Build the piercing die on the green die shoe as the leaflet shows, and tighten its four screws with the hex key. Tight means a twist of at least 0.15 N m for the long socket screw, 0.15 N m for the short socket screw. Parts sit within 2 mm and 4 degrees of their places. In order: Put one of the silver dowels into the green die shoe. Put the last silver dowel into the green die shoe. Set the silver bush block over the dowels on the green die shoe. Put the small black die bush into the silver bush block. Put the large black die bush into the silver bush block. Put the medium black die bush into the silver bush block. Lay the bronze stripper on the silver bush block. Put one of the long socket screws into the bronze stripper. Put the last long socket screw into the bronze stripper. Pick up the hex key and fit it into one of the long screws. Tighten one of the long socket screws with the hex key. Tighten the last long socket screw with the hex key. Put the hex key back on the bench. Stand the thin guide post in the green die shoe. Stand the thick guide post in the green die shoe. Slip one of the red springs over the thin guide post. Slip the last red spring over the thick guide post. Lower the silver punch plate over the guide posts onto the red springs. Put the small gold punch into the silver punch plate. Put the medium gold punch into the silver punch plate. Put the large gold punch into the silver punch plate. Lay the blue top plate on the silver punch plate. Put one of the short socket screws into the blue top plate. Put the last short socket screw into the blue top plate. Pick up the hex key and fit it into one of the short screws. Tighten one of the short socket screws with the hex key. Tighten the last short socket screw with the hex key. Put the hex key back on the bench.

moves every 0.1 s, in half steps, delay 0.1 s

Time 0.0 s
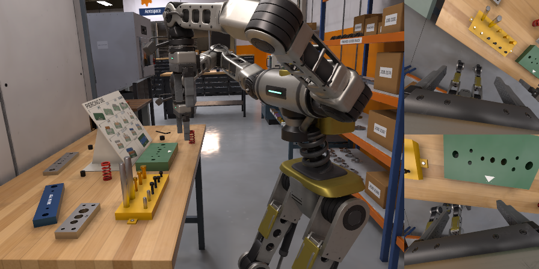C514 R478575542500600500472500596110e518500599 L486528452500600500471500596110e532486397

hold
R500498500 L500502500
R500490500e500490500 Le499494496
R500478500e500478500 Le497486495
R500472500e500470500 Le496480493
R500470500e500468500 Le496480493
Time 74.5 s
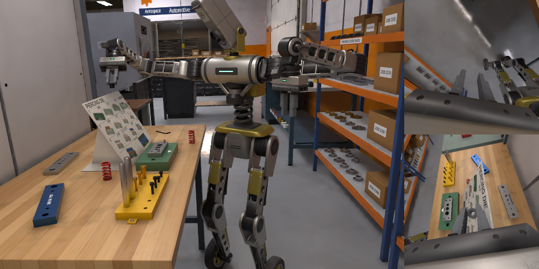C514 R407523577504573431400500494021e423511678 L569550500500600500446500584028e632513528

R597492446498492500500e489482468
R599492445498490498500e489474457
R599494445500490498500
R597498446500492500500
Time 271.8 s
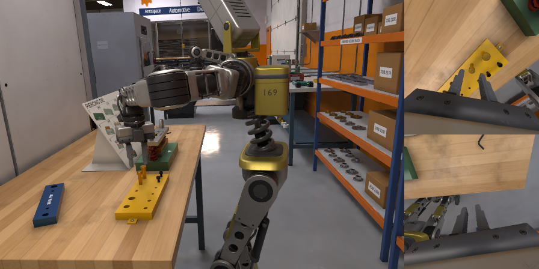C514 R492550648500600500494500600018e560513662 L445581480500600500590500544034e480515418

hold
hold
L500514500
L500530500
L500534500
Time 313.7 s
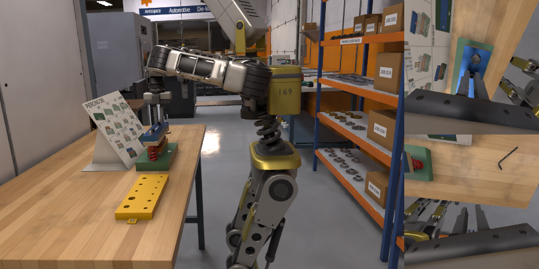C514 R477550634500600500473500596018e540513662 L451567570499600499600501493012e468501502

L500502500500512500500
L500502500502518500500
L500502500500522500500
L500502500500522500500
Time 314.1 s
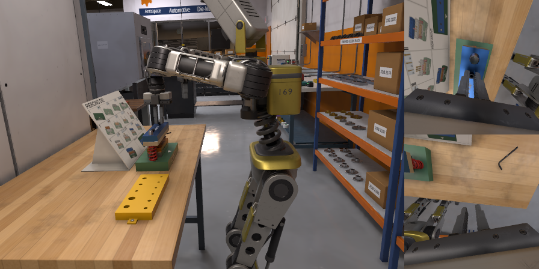C514 R477550634500600500473500596018e540513662 L451567570499600499598501481012e468502501

L500502500500520500500e500498502
L500502500500518500500
L500502500500514500500
L500502500500508500500
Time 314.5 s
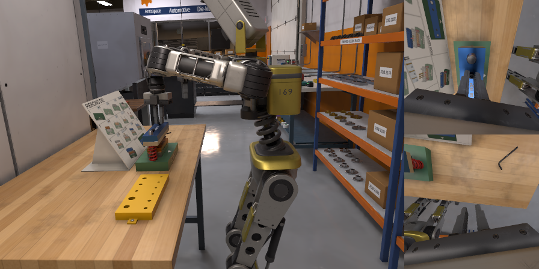C514 R477550634500600500473500596018e540513662 L451567570499600500595501469012e468502501

hold
hold
R490516510503496495500 L500502500500500500512
R480532523506490490500 L500498500
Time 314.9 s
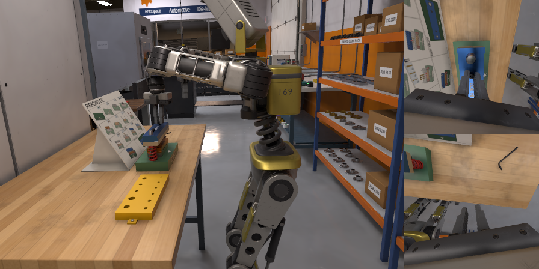C514 R476551634501600501472500596018e539513662 L451567570499600500595501468022e468502501

R470548533509484486500 L500480498
R464560543510482481500 L500460490500498500500
R457568548512480479500 L504458460500488500500
R454572551514478479500 L505468429500476500500e490466428
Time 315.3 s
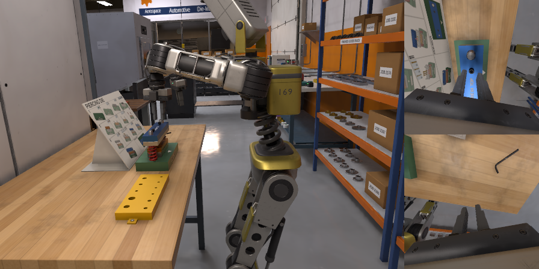C514 R468563643514599509460498591018e529511660 L452561567499600499596501471024e467498497

R452574552514476479500 L506478407500468500500e492464408
R452574554514476479500 L510488395500466498500e498468398
R453572555514478479500 L511492393500466498500
R452570554514478479500 L509494392500464498500
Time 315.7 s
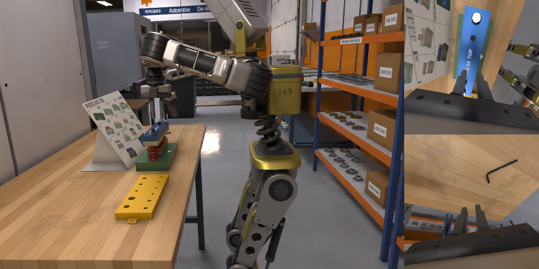C514 R458579655528593522444498583018e512512654 L453557546499600500600501495024e467491476

R455566549514478479500e420520452 L509492392500464498500
R460558544513480483500 L511492391500464498500
R469544534510484488500 L510492389500464498500e535488398
R478532523506490490500 L510494389500464498500
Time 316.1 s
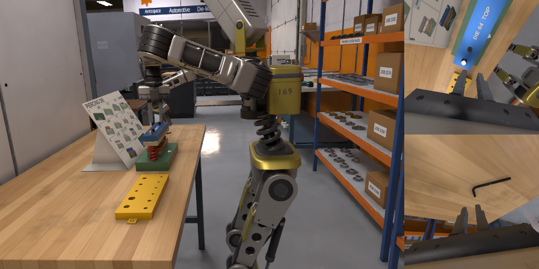C514 R450592664537587533433500574018e497517644 L455556522499600500598501522024e472489453

R488516513 L509492392498464500500
R495506505502498500500 L509492392498464500500
L511492391500464498500e560510411
L511494391500464498500e567514415
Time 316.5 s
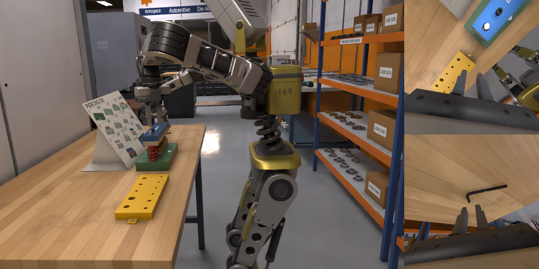C514 R448594666538585536431501573018e494519642 L457554499499600500588501547024e483490432

L509494392500464498500e571522421
L509492392498464500500
L509492392498464500500
L509492392500464498500
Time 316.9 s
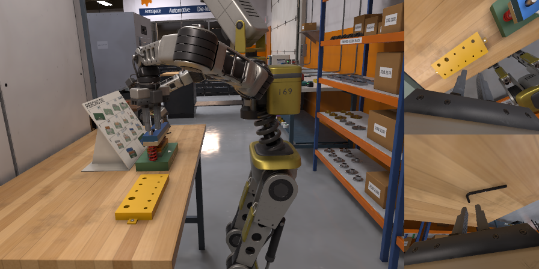C514 R448594666538585536431500573018e494519642 L459552475499600500573500569024e500497415

L509492392500464498500
L509492393498466500500
L507492400498468500500
L507494410498470498500
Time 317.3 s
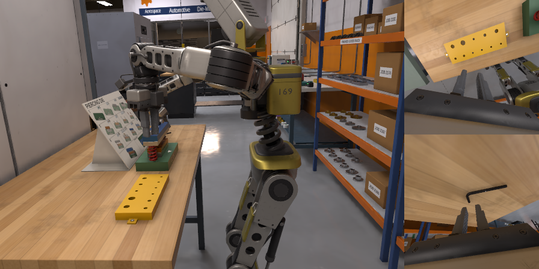C514 R448594666538585536431500573018e494519642 L461551453500600501553500585024e515508406

R500500500 L504496427498476498500
L503496448498484500500
L500496473498492500500
L500498492
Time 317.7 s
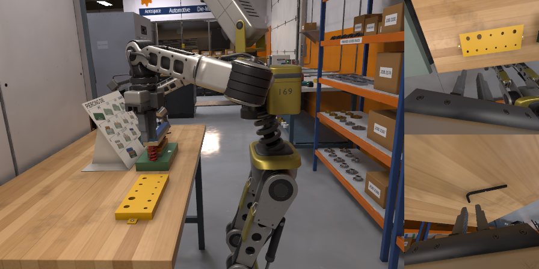C514 R449594666538585536431500573018e494519642 L462550442500600500541500591024e521512404

hold
L500500500500500500500
R500502500
R502514498500502500500
R505524495500504500500
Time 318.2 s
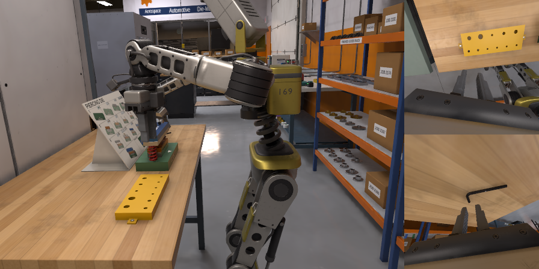C514 R449595666538585536432500573018e494520642 L462550442500600500541500591024e521512404

R505528495
R501524496500502500500
R500520498
R500518498
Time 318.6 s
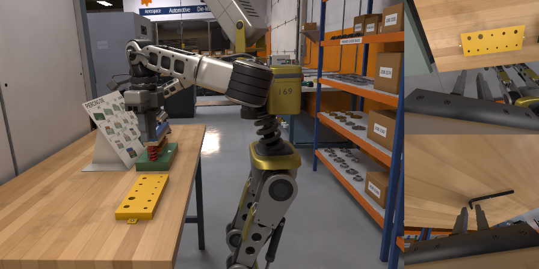C514 R449600665539585535433500574018e493523641 L462550442500600500541500591024e521512404

R500512500
hold
hold
R500502500500500500482
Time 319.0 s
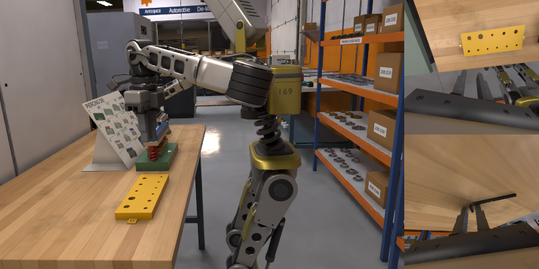C514 R449601665539585535433500574018e493524641 L462550442500600500541500591024e521512404

hold
hold
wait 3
R501482496498500500500
R501460487497500503500
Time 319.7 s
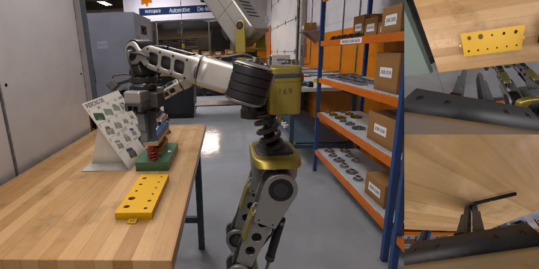C514 R449601664539585535433500574006e493523641 L462550442500600500541500591024e521512404

R502446461490500512500 L500500500
R501446430483500518500e543454536 Le500502500
R501448410477500524500e547460535
R500450400475500526500e546468531
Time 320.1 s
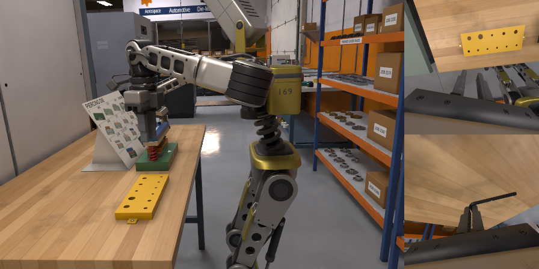C514 R449590654530591527433500574006e502514648 L462550442500600500541500591024e521513404

R499452396473502528500
R499452394473502528500
R499452394473500526500
R499450394473500526500
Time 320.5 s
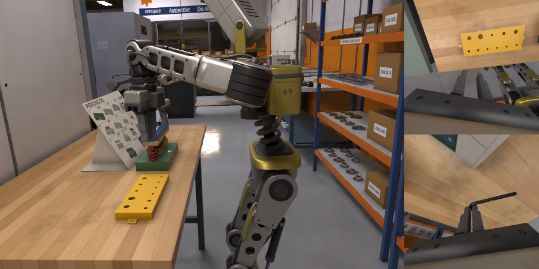C514 R449580631509599509433499575005e510511653 L462550442500600500541500591024e521513404

R499450394473500528500
R499450394473500528500e520488508
R499448394473500528500
R499448394473500526500
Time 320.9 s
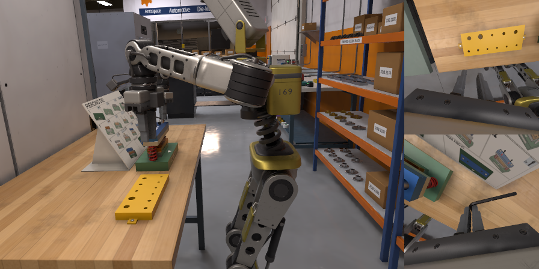C514 R449569609489599491433499575005e515509655 L462550442500600500541500591024e521513404

R499448394473500526500
R499446394473500528500
R499446394473498528500
R499446396473498528500e486486491
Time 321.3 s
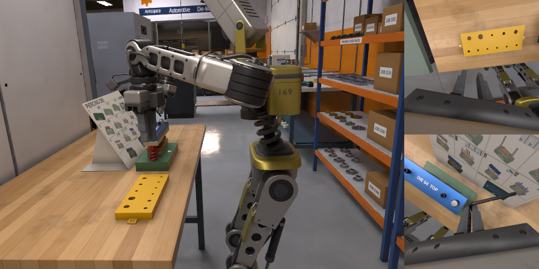C514 R449557586469591473434500575005e514508655 L462550442500600500541500591024e521513404

R499444396473500528500e481482490
R501444395473500528500e471484482
R502444397473500528500e467488481
R500446398473500528500e457492473
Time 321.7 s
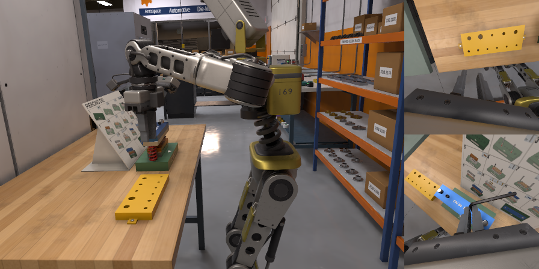C514 R449545563451576456433500575005e508504651 L462550442500600500541500591024e521512404

R500464400475500528500e447500465
R502488405477500526500e440520460
R502530434482500518500e453542472
R501564467490500510500
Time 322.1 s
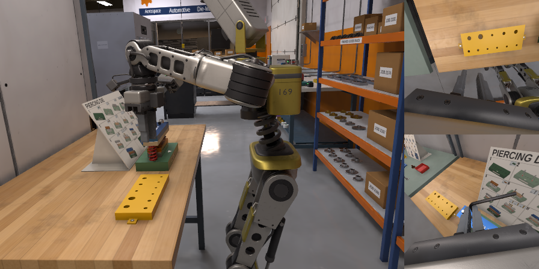C514 R449540542438556445433500574005e496508643 L462550442500600500541500591024e521512404

R500570492
R502552500
R500528500500500500500
hold
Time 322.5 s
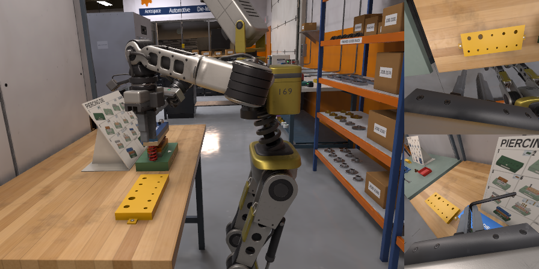C514 R449552540437553443433500574005e494517642 L462550442500600500541500591024e521512404

hold
hold
R500510502500494500500
R500520502500490500500
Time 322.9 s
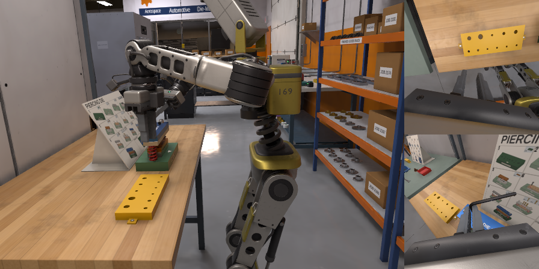C514 R449553540437553443433500574006e495517643 L462550442500600500541500591024e521512404

R498524502498488500500
R498524500498488500500
R500524500500490500500
R502520500500494500500
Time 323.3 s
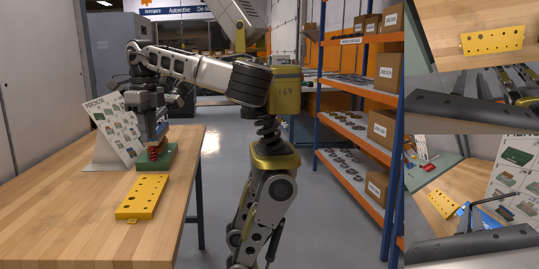C514 R449558540442552437426500568006e497520644 L462550442500600500541500591024e521512404

R502514502
R500512502
R500508500
R500506498
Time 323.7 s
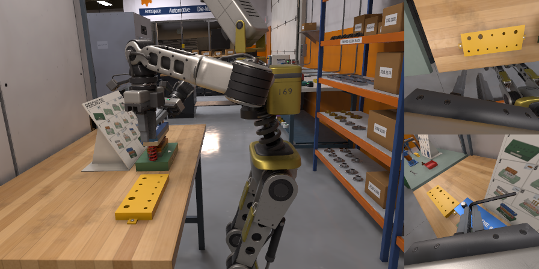C514 R449561540443552436425501567005e497522645 L462550442500600500541500591024e521512404

R498504498
hold
R500502500
R500504500
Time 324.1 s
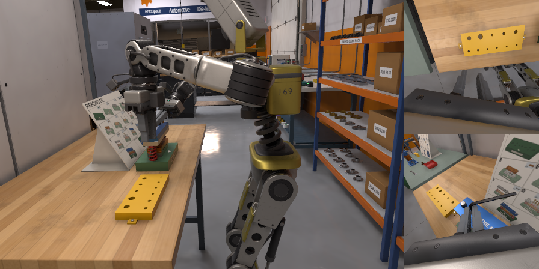C514 R449562540443552436425501566005e497522645 L462550442500600500541500591024e521512404

hold
R500504502
hold
R500504502502500498500
R498504502
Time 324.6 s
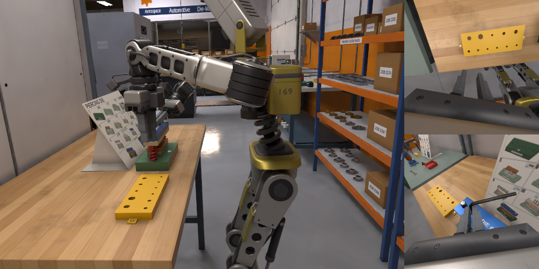C514 R449562540443552436425501566005e497522645 L462550442500600500541500591024e521512404

hold
R498506502
hold
R500508500
R500510500
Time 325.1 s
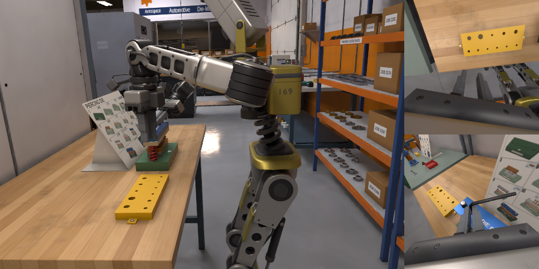C514 R449562540444552436425501566005e497522645 L462550442500600500541500591024e521512404

hold
hold
hold
R500502502500500500513
hold
